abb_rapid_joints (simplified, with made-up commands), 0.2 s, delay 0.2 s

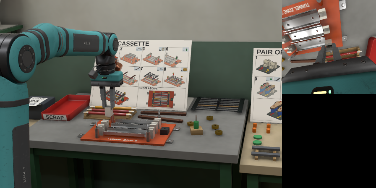R joints -13 2 99 0 78 -6, 666 134 90, 0 0 -100, -32 95 0, 21. Camera -598 -880 598, 79 54 -28, 55 -83 -4
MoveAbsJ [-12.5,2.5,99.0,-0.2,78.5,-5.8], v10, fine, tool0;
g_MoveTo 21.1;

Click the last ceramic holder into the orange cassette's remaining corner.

MoveAbsJ [-12.5,2.5,99.5,-0.2,77.9,-5.8], v10, fine, tool0;
g_MoveTo 0.2;
